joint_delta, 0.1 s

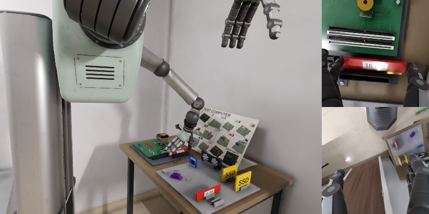R joints 157 31 -116 120 -74 54 83, 386 -144 574, 0 0 -100, 0 100 0, 126, tips 0 -75 145, 23 74 147, 0 74 147, -23 74 147. L joints 74 50 -117 78 -65 -13 -38, 450 479 29, -14 29 -95, 93 36 -2, 126, tips 0 75 145, 23 -94 136, 0 -73 146, -23 -92 137. Torso joints 904. Base. Camera 91 -561 482, 21 96 -18, 98 -20 5

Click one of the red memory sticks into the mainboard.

R500500500501500500500500 L506499503509488498508495t500497500i500501501m500505502r500500500 B500500500
